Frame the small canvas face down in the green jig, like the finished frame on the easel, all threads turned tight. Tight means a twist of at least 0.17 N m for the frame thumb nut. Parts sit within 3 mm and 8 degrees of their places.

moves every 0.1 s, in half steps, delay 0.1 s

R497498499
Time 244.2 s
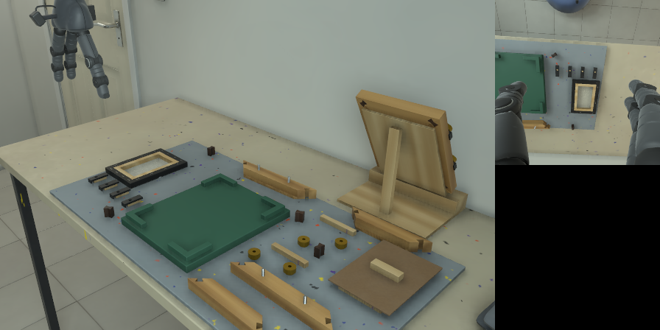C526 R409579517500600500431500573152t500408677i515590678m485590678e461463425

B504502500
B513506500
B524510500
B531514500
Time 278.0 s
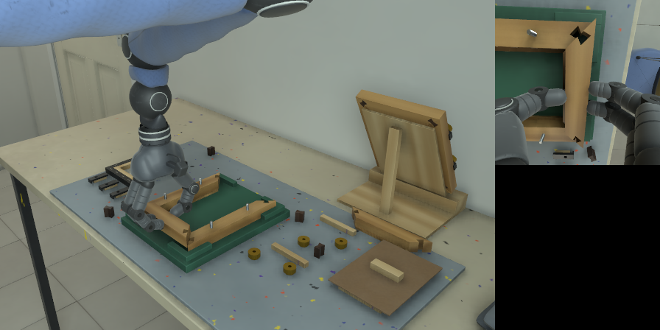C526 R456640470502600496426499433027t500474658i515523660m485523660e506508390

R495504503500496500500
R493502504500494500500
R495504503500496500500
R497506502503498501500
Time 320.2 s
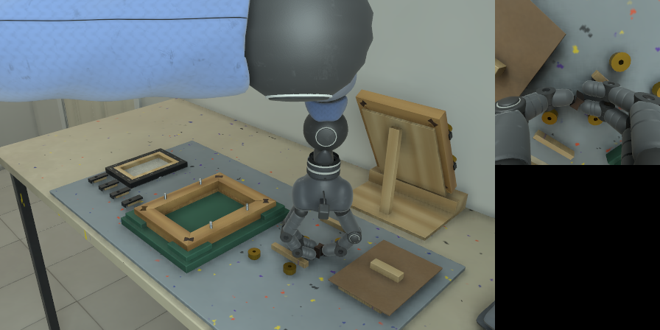C526 R533649453501600500401501515008t500484659i515515660m485514661e509520356

Ri500495500m500494500
Rt500498500i500495500m500500499
Rt500500499i500500499m500498498
Rt500503497i500500498m500497497
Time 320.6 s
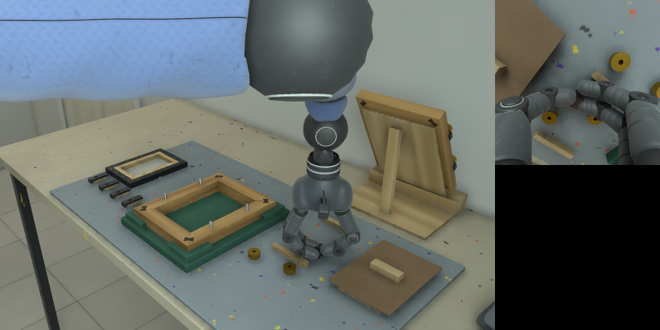C526 R533649453501600500401501515001t500486659i515509660m485511661e509519356

Rt500505497i500499498m500495498
hold
R498494501t500503499i500499500m500496499
R498486501t500501500i500501501m500497499
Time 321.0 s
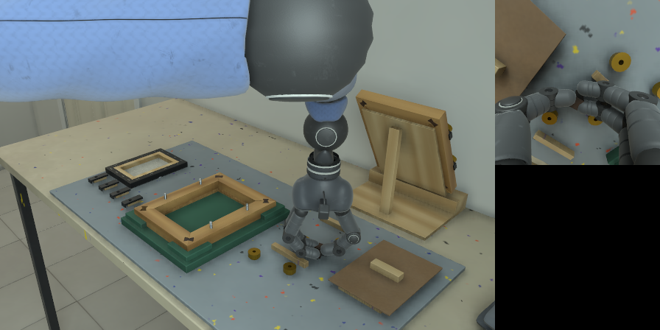C526 R533649453501600500401501515001t500487658i515508659m485511660e509520356

R488466503500498500500
R470436509500494500500
R443426518500488500500e498464501
R412442528498482501500m500497498
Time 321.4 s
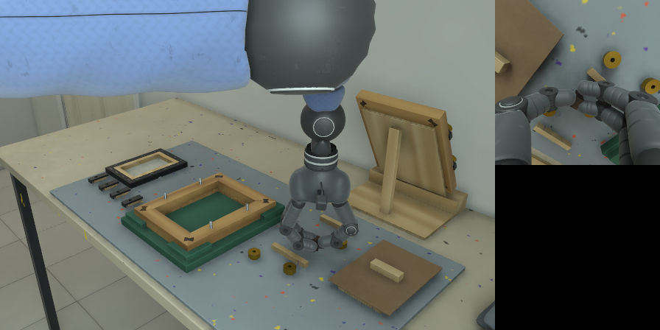C526 R531643454501600500401501513001t500486658i515509659m485511661e509517355

R391468536498478501500t500502499
R386488539498478501500i500499500m500496498
R383496539498478501500t500503498i500499499e501500544
R383498539500476500500e500498549
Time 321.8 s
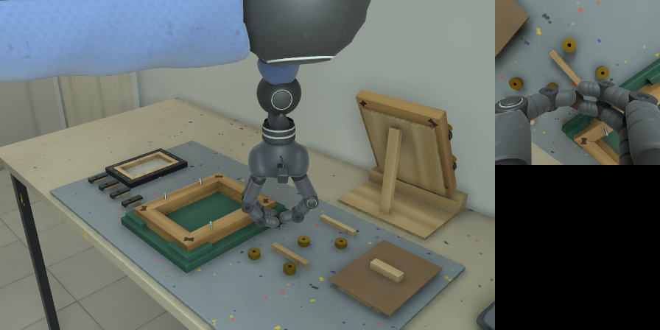C526 R508635462501600500400501497001t500486658i515509659m485511661e509512362

R382498537501476502500t500502499e498498550
R382498537499476503500t500501499i500501500m500497498
R383496539499478503500
R384496540500478500500t500502499
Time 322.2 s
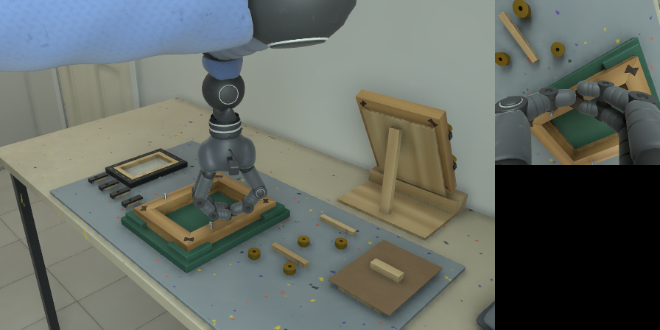C526 R483635470501600500402501479001t500486658i515509659m485511661e509511374

R383498539500476500500e490490579
R382498537499476503500t500501500e483466590
R386498537499478503500e480472590
R393502535501480502500t500502499i500499500e481496580
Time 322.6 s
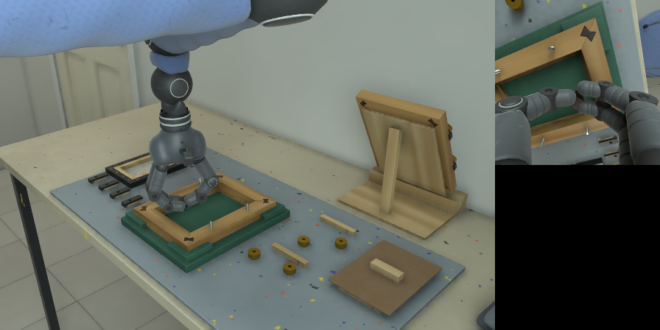C526 R459635478501600500407501463001t500486658i515509659m485511661e505506394

R409506528501482502500e482510567
R439508519500488500500
R469506510500494500500
R488504503i500501501
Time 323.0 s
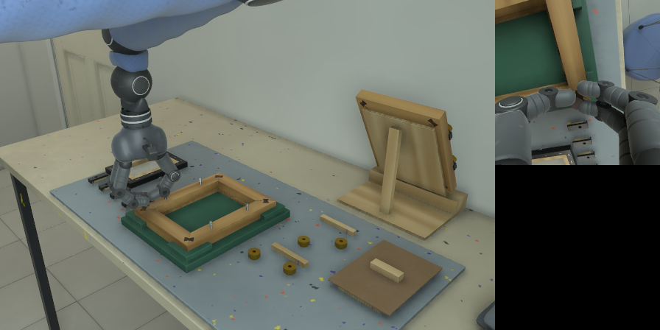C526 R444636483501600500411501453001t500486658i515508659m485511660e502507404

R496498500
hold
hold
R497498499498500501500
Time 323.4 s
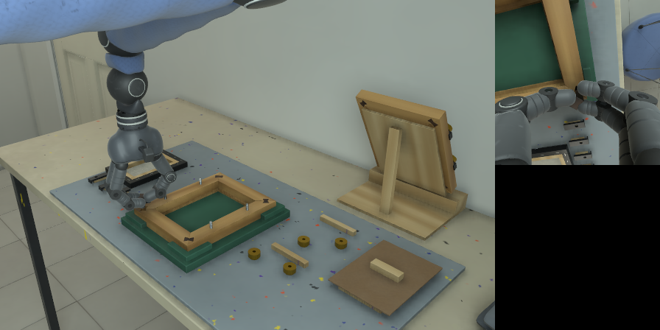C526 R442637483501600500412500453001t500486658i515509659m485511660e502508405

R499498498496500500500
R501500497
R499502498
R499504498
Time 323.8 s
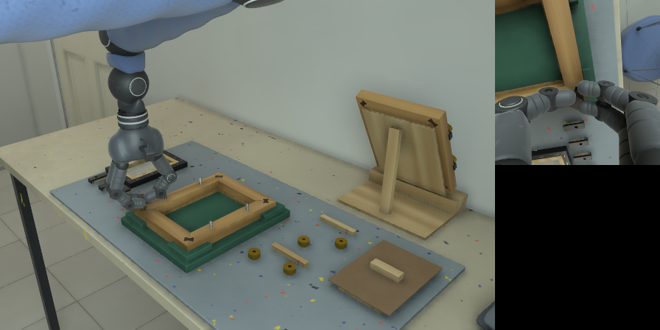C526 R442637483500600498412499453001t500486658i515509659m485511660e502508406

R497506499500498500500
R498506501
R497508502
R498508501
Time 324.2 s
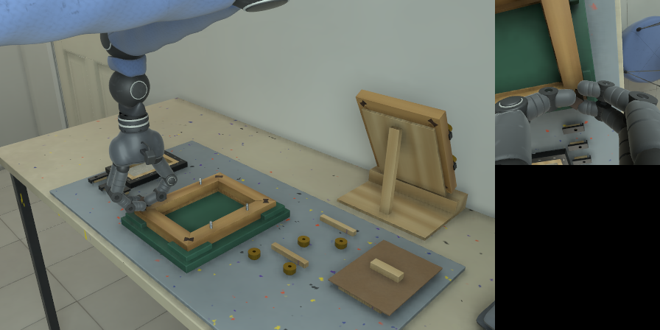C526 R443639483500600498412499452001t500486658i515509659m485511660e502509406

R497504499
R497500499
hold
hold
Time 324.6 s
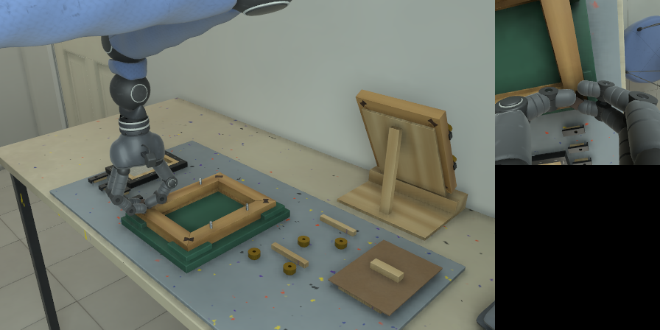C526 R443640483500600498412499452001t500486658i515509660m485511660e502510406

Rt500501500m500498499
Rt500501500m500499500
Rt500499500i500501500m500501500
Rt500497500i500503500m500503500
Rt500496500i500504500m500504500
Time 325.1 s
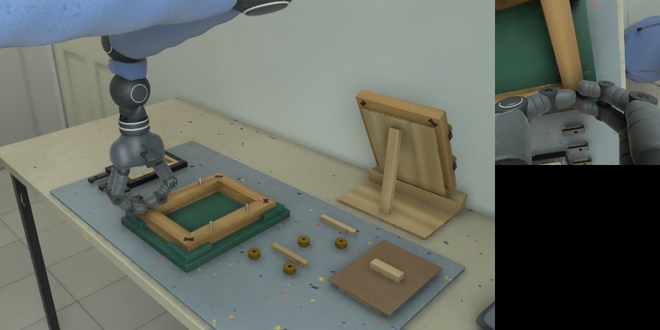C526 R443640483500600498412499452002t500486658i515510660m485512661e502510406

Rt500495500i500506500m500505500
Ri500507500m500505499
hold
hold
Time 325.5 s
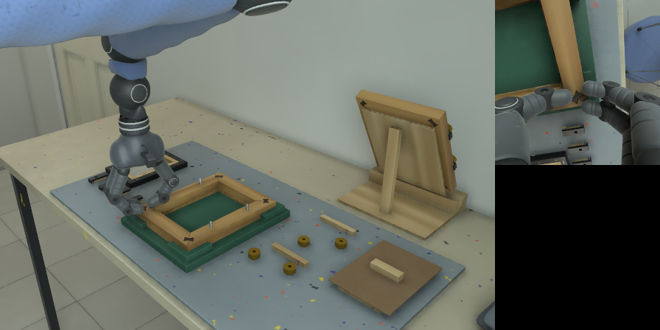C526 R443640483500600498412499452014t500480658i515517659m485518660e502510406

Rm500501500
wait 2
Rt500499500i500501500m500501500
R497490499t500491500i500509500m500509500
R496482505500504500500t500489500i500511500m500511500
R496468524500516500500t500491501
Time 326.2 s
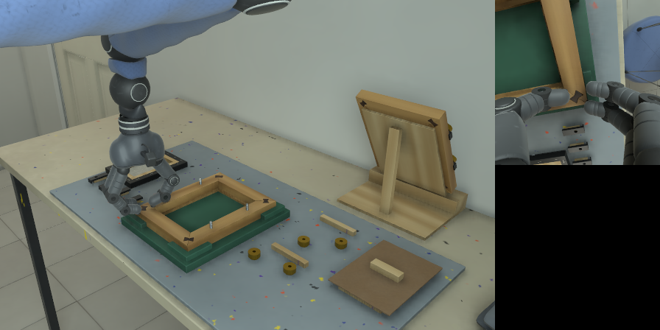C526 R442639483500600498412499453030t500473658i515525660m485525660e502509406

R494460548500530500500t500496500
R492468575500546500500e477468554
R490482595502558499500e464462576
R489492605501564497500e463486581
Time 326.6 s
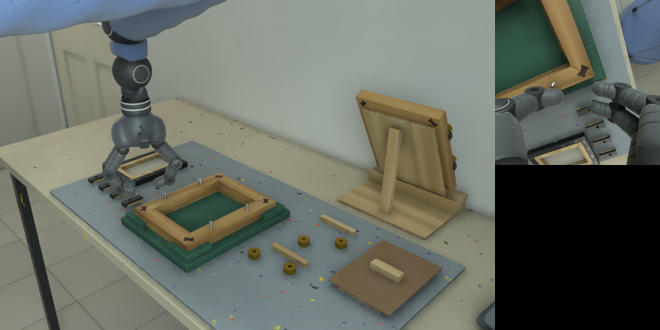C526 R441633498499600498402499482038t500469658i515529660m485529660e497503417

R491496604502566499500e466520575
R493496603502566499500e469528568
R492498601502564499500e466524568
R488504603503564498500e454502578
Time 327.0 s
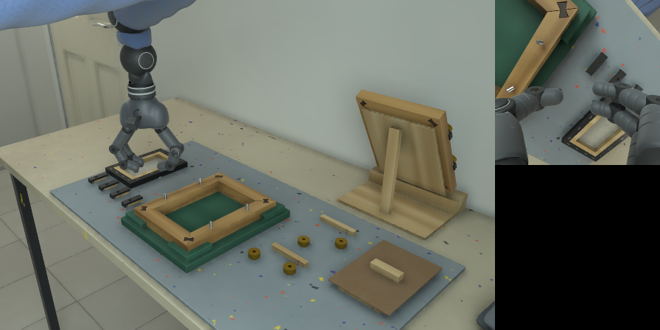C526 R440633520499600498405500530038t500469658i515529660m485529660e489507433

R488508603503564498500e449500578
R490524595503558498500
R493544577502550499500
R496548547502534499500
